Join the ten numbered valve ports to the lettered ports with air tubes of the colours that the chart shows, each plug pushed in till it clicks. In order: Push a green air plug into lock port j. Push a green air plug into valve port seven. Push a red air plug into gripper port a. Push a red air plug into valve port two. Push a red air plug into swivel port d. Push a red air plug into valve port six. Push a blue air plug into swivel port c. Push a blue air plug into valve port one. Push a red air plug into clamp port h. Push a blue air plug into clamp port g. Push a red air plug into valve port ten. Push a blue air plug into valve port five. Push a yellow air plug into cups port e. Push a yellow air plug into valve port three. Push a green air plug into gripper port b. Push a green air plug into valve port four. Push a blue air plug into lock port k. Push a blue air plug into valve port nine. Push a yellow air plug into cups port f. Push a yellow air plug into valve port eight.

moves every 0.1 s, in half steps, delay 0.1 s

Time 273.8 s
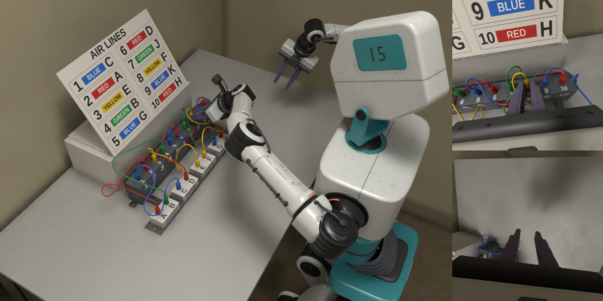C546 R549759578470594517582535454036e644708567 L468770546434566537549500587014e510704449

L503534499e494528501
L503532499
L503530499
L503514499
L503500499
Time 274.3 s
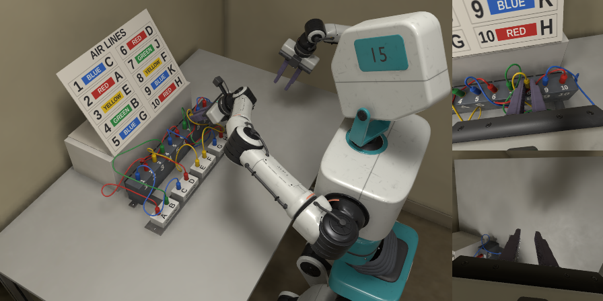C546 R549758578470594517582535454036e644708567 L468771546434565538549500587014e509707449

L503496499
hold
hold
hold
L500500500
hold
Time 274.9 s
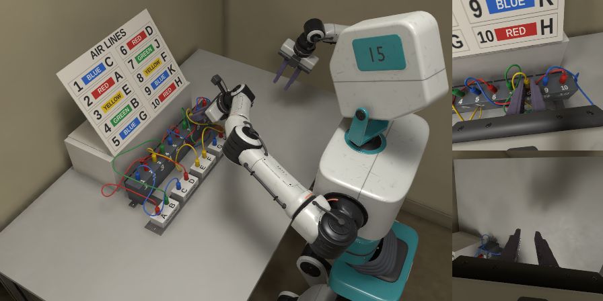C546 R549759579470594517582534454036e644708567 L468771546435567537549500587014e509707448

hold
hold
L500500500500500500515
L500500500500500500510
hold
hold
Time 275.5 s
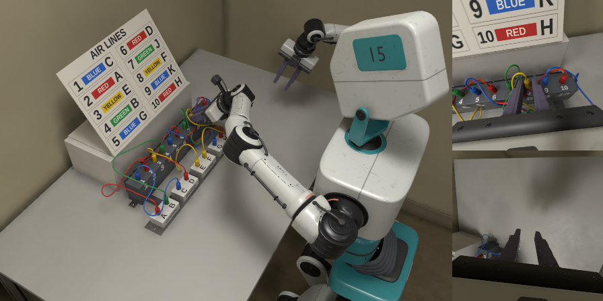C546 R549759578470594517582534454036e644708567 L468771546435567537549500587028e509707448

hold
hold
hold
L499496502
L496492502500500500476
hold
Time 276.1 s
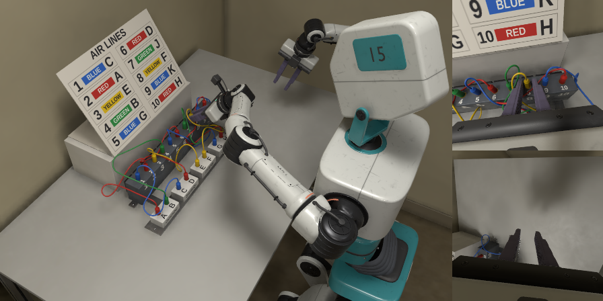C546 R549759578470594517582534454036e644708567 L468771546435567537549500587024e509707449

hold
hold
hold
hold
L496504502
L496512502
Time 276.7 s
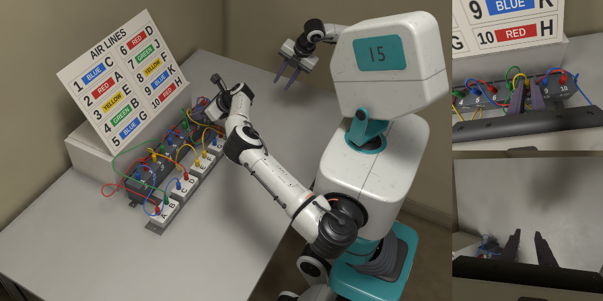C546 R549759578470594517582534454036e644708567 L468770546436567536549500587014e509707449

L496522502
L497530501
L496528502
L496524502
L496510502
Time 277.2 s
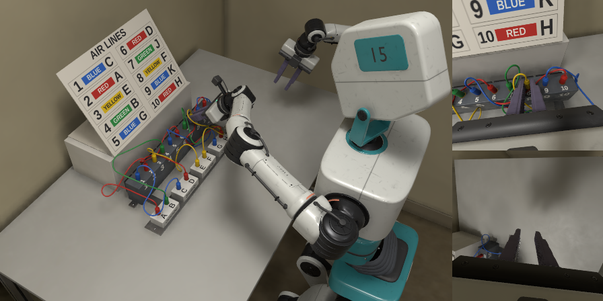C546 R549758578470594517582535454036e644708567 L468771546434565537549500587014e509707449

L496494502
L496492502
hold
hold
hold
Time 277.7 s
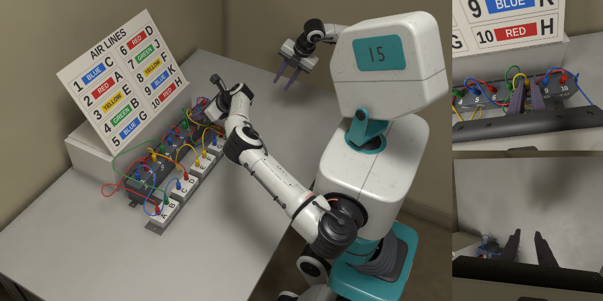C546 R549759578470594517582534454036e644708567 L468771546436568536549500587014e509707449

L497492501501500503515
L497492501501500503513
hold
hold
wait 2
L504500501
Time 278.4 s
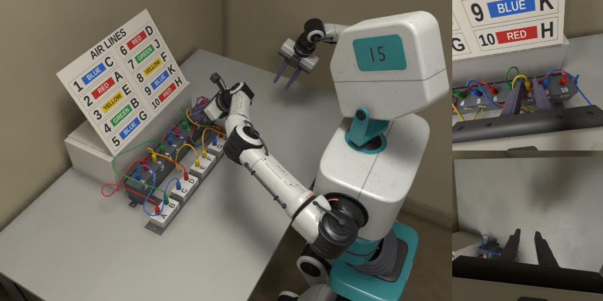C546 R549759578470594517582534454036e644708567 L467769546435567536549500587027e509706449

L517482492
L532462481
L549454461499500497500
L564458442
L570476426498500496500
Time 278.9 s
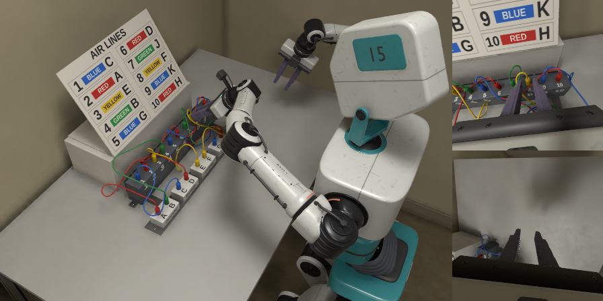C546 R549759578470594517582534454036e644708567 L474763542436567537549500587027e507699445

L572498416498498496509
L570510412496498495500
L568514408495500494500
L564514406492498487500
L563508405486498478500
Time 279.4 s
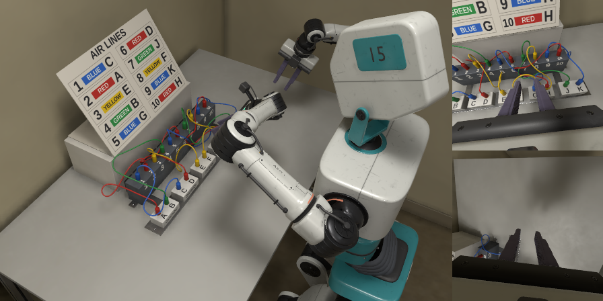C546 R549759578470594517582534454036e644708567 L493761519438570536550499587036e502687433

L558498404481500470500
L551490407481500468500
L541486422483498472500
L529486440487498479500
L515490467
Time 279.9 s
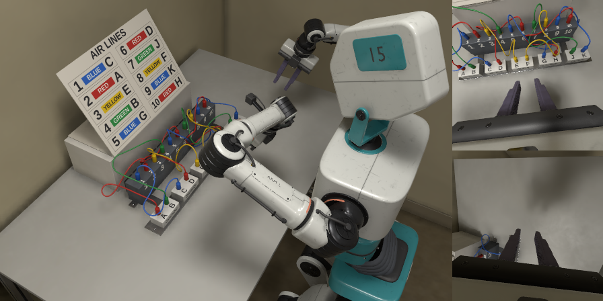C546 R549759578470594517582534454036e644708567 L507760495456586525549499587036e495683418

L505496489496500495500
hold
hold
hold
hold
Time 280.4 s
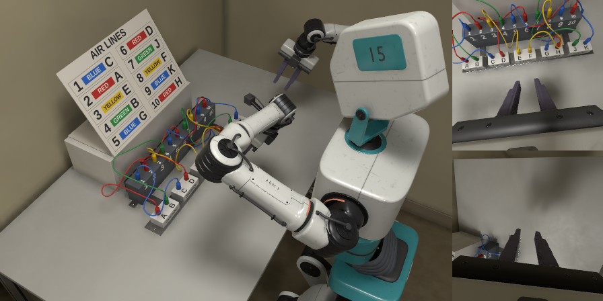C546 R549759578470594517582534454036e644708567 L509758490461589523549500587036e494682414

hold
hold
hold
hold
hold
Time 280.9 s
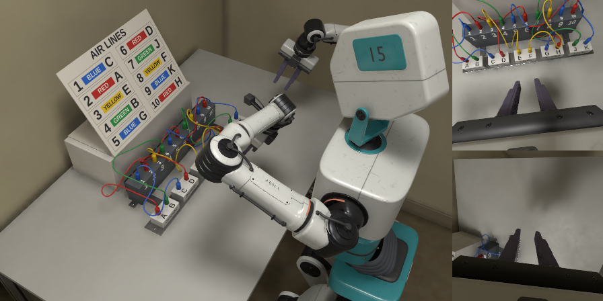C546 R549759578470594517582534454036e644708567 L509758490461589522549500587036e494682414

hold
hold
hold
hold
hold
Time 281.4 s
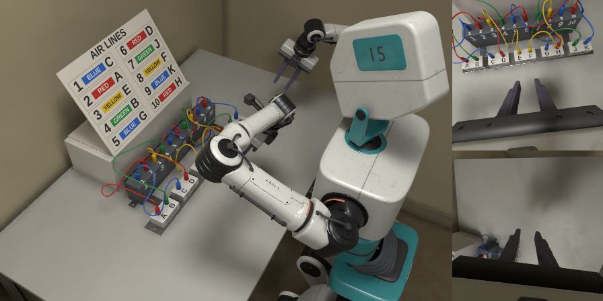C546 R549759578470594517582534454036e644708567 L509758490461589522549500587036e494682414

done
